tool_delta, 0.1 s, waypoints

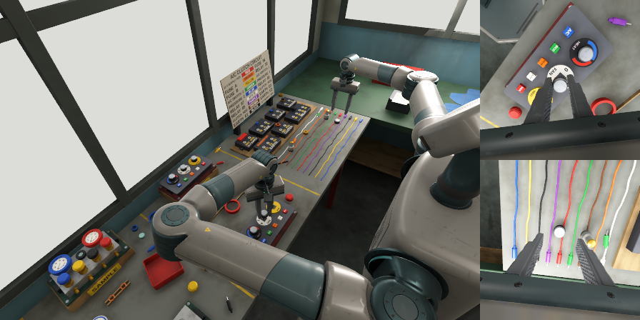R 477 825 1225, -1 100 0, -80 0 60, 62. L 29 823 577, 0 100 0, -97 0 -24, 27. Camera 907, -5 69 73, 100 7 0

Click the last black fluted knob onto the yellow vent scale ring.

R502500500 L501501501500500499473
